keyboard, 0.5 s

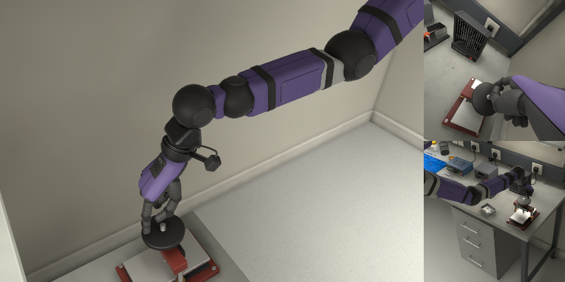R -70 567 476, 24 97 10, -88 26 -40, 0, tips 33 78 95, 31 110 116, 5 29 74, -8 26 68, -19 28 65. Camera 1562, 1 63 78, 100 -2 0

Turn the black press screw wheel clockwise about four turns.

> d11 w44 index -2 1 -2
